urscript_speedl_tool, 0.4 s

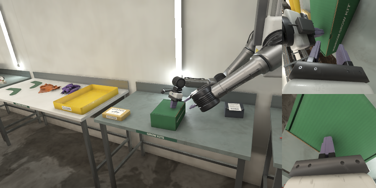R 175 588 1224, -27 95 -15, -38 3 93, 0. L 275 557 1184, -71 62 35, 55 79 -27, 47. Base. Camera 710, -3 36 93, 100 9 0

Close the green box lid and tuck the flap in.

speedl(in_tool([0.014, 0.000, -0.045, 0.00, 0.00, 0.00]), a=5) # right
rq_move(255) # right
speedl(in_tool([0.001, 0.002, -0.014, 0.00, 0.01, 0.01]), a=5) # left
rq_move(128) # left
set_base([0.000, 0.000, 0.000])
